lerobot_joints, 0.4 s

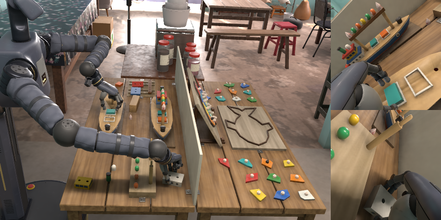R joints 67 49 -72 48 115 -59 -90, 662 -410 24, 25 -10 -96, 35 94 0, 54, tips 15 13 124, 24 81 125, 6 82 125, -10 40 66, -21 39 59. L joints 82 28 -97 132 40 -93 100, 415 35 95, 2 0 -100, -100 8 -2, 46, tips 16 -16 124, 24 -77 125, 6 -77 125, -10 -43 56, -22 -42 51. Torso joints 653. Camera 467 -1463 914, 13 87 -48, 99 -11 6
{"right_j1.pos": 67.3, "right_j2.pos": 49.2, "right_j3.pos": -72.2, "right_j4.pos": 48.2, "right_j5.pos": 114.8, "right_j6.pos": -58.9, "right_j7.pos": -90.1, "right_grip.pos": 56, "right_thumb_x.pos": 15.4, "right_thumb_y.pos": 13.0, "right_thumb_z.pos": 123.9, "right_index_x.pos": 24.1, "right_index_y.pos": 81.5, "right_index_z.pos": 125.4, "right_middle_x.pos": 6.2, "right_middle_y.pos": 81.6, "right_middle_z.pos": 125.3, "right_ring_x.pos": -10.2, "right_ring_y.pos": 40.3, "right_ring_z.pos": 66.0, "right_little_x.pos": -21.2, "right_little_y.pos": 38.9, "right_little_z.pos": 59.3, "left_j1.pos": 82.5, "left_j2.pos": 28.1, "left_j3.pos": -97.2, "left_j4.pos": 131.9, "left_j5.pos": 40.5, "left_j6.pos": -93.4, "left_j7.pos": 99.7, "left_grip.pos": 48, "left_thumb_x.pos": 15.6, "left_thumb_y.pos": -16.0, "left_thumb_z.pos": 124.4, "left_index_x.pos": 23.9, "left_index_y.pos": -77.0, "left_index_z.pos": 125.3, "left_middle_x.pos": 6.4, "left_middle_y.pos": -77.0, "left_middle_z.pos": 125.3, "left_ring_x.pos": -10.0, "left_ring_y.pos": -43.2, "left_ring_z.pos": 55.9, "left_little_x.pos": -21.8, "left_little_y.pos": -41.6, "left_little_z.pos": 51.3, "t1.pos": 653.4}

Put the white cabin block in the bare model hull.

{"right_j1.pos": 67.6, "right_j2.pos": 49.3, "right_j3.pos": -72.3, "right_j4.pos": 48.5, "right_j5.pos": 114.6, "right_j6.pos": -59.0, "right_j7.pos": -89.7, "right_grip.pos": 37, "right_thumb_x.pos": 15.8, "right_thumb_y.pos": 26.0, "right_thumb_z.pos": 123.1, "right_index_x.pos": 23.3, "right_index_y.pos": 75.0, "right_index_z.pos": 125.0, "right_middle_x.pos": 6.2, "right_middle_y.pos": 75.3, "right_middle_z.pos": 124.4, "right_ring_x.pos": -10.2, "right_ring_y.pos": 40.3, "right_ring_z.pos": 64.0, "right_little_x.pos": -21.0, "right_little_y.pos": 38.9, "right_little_z.pos": 58.3, "left_j1.pos": 90.9, "left_j2.pos": 28.8, "left_j3.pos": -88.3, "left_j4.pos": 133.5, "left_j5.pos": 54.4, "left_j6.pos": -97.0, "left_j7.pos": 97.1, "left_grip.pos": 54, "left_thumb_x.pos": 14.6, "left_thumb_y.pos": -13.9, "left_thumb_z.pos": 124.4, "left_index_x.pos": 23.9, "left_index_y.pos": -79.9, "left_index_z.pos": 125.3, "left_middle_x.pos": 6.4, "left_middle_y.pos": -79.9, "left_middle_z.pos": 125.3, "left_ring_x.pos": -9.9, "left_ring_y.pos": -41.2, "left_ring_z.pos": 63.1, "left_little_x.pos": -21.5, "left_little_y.pos": -39.1, "left_little_z.pos": 57.9, "t1.pos": 650.3}
